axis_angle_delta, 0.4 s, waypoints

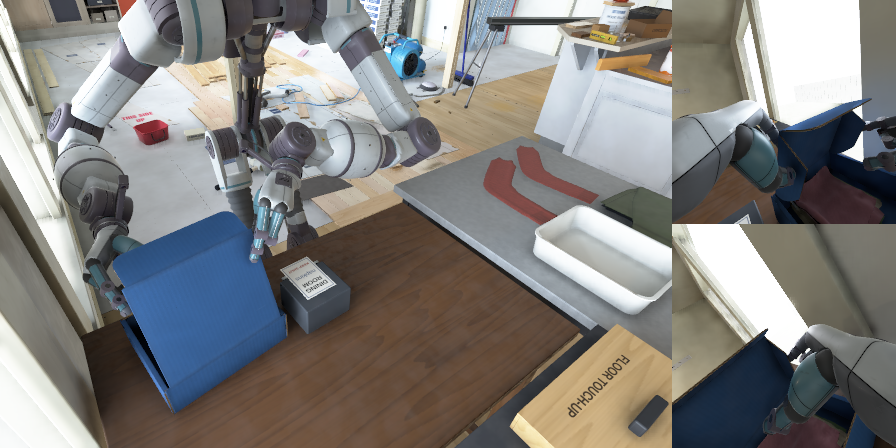R 506 -489 180, 83 47 -31, 53 -83 16, 72, tips 21 -5 153, 21 121 155, 8 55 93. L 553 -295 211, 25 -57 -78, -84 27 -47, 18, tips 21 -31 153, 22 -87 154, 9 -54 85. Base. Camera 1116 -518 736, -63 47 -61, 58 82 3

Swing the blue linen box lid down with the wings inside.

right position: -0.7 0.2 -0.8; rotation: 0.01 -0.42 0.91 1.3; gripper: 7.1; thumb: 0.0 0.0 0.0; index: 0.0 -0.2 0.0; middle: 0.0 0.0 0.0
left position: -0.8 -0.5 -0.8; rotation: 0.30 -0.94 0.14 3.7; gripper: 2.2; thumb: 0.1 0.2 0.1; index: 0.0 -0.1 0.0; middle: 0.0 -0.1 0.3
base: 0.0 0.0 0.0
